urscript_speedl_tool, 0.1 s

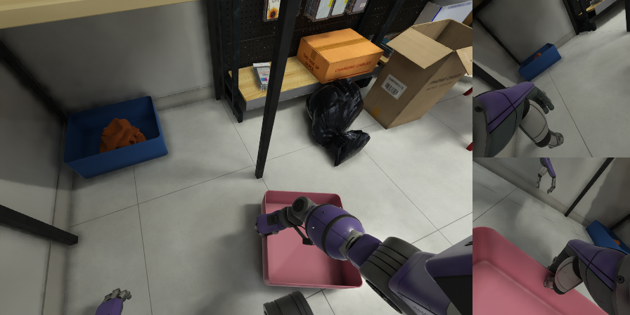R 107 795 208, -1 100 0, -100 -1 -1, 0, tips 16 37 124, 22 49 125, 4 50 124, -12 48 122. L -318 750 -22, -3 100 8, 37 9 -92, 50, tips 15 -14 125, 21 -79 125, 4 -79 125, -12 -80 122. Base. Head -22 55. Camera 912, 0 82 57, 100 0 0

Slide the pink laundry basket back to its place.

speedl(in_tool([0.000, 0.000, 0.000, 0.00, 0.00, 0.00]), a=5) # right
rq_move(255) # right
set_thumb([0.000, 0.000, 0.000]) # right
set_index([0.000, 0.000, 0.000]) # right
set_middle([0.000, 0.000, 0.000]) # right
set_ring([0.000, 0.000, 0.000]) # right
speedl(in_tool([0.000, 0.000, 0.000, 0.00, 0.00, 0.00]), a=5) # left
rq_move(122) # left
set_thumb([0.000, 0.000, 0.000]) # left
set_index([0.000, 0.000, 0.000]) # left
set_middle([0.000, 0.000, 0.000]) # left
set_ring([0.000, 0.000, 0.000]) # left
set_base([-0.015, 0.117, 0.00])
set_head([0.00, 0.00])
